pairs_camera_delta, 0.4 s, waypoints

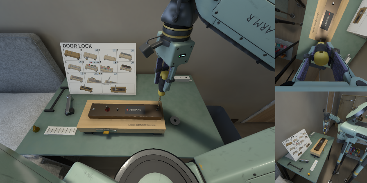R 87 -31 364, 0 67 75, -32 -71 63, 31. Base. Head 22 48. Camera 533, 0 -67 -74

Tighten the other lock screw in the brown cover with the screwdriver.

position x=-1 y=+1 z=-1 rotation rx=+0.0 ry=-35.0 rz=-38.9 grip=-31 | base forward=+0 left=+0 turn_left=+0.0 | head pan=-0.2 tilt=-0.1
